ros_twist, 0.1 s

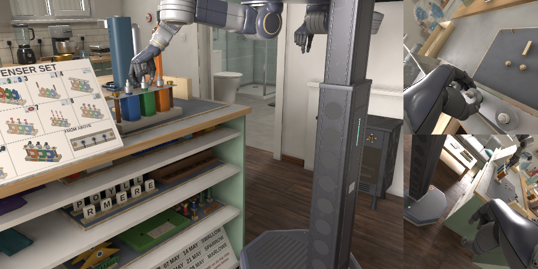R 269 -439 1093, 0 0 -100, -4 100 0, 18, tips 15 24 124, 15 70 126, 7 43 74, -10 40 66, -21 39 59. L 453 408 1038, -1 0 -100, -51 -86 0, 24, tips 16 -26 124, 23 -66 125, 6 -66 124, -10 -40 61, -21 -39 55. Base. Camera -574 1143 1247, 67 -67 -32, -71 -70 -3

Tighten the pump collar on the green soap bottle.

right_twist: {linear: {x: 0.000, y: 0.000, z: 0.000}, angular: {x: 0.00, y: 0.00, z: 0.00}}
right_gripper: {position: 0.018}
right_thumb: {thumb_x: 0.000, thumb_y: 0.000, thumb_z: 0.000}
right_index: {index_x: 0.000, index_y: 0.000, index_z: 0.000}
right_middle: {middle_x: 0.000, middle_y: 0.000, middle_z: 0.000}
right_ring: {ring_x: 0.000, ring_y: 0.000, ring_z: 0.000}
right_little: {little_x: 0.000, little_y: 0.000, little_z: 0.000}
left_twist: {linear: {x: 0.000, y: 0.000, z: 0.000}, angular: {x: -0.01, y: 0.00, z: -1.85}}
left_gripper: {position: 0.010}
left_thumb: {thumb_x: -0.005, thumb_y: 0.021, thumb_z: 0.006}
left_index: {index_x: 0.006, index_y: -0.017, index_z: 0.008}
left_middle: {middle_x: 0.001, middle_y: -0.015, middle_z: 0.006}
left_ring: {ring_x: 0.000, ring_y: 0.000, ring_z: 0.000}
left_little: {little_x: 0.000, little_y: 0.000, little_z: 0.000}
cmd_vel: {linear: {x: 0.000, y: 0.000}, angular: {z: 0.00}}
